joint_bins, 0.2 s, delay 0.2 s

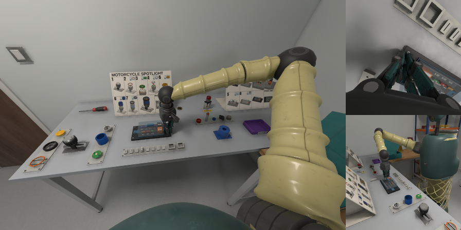R joints 123 47 56 125 104 71 66, 597 -170 32, 1 0 -100, -4 100 0, 8. Torso joints 494. Base. Head -20 39. Camera 130 -30 533, 73 -27 -63, -34 -94 0

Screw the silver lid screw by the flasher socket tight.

129 128 128 128 129 129 128 51 128 128 128 128 128 128
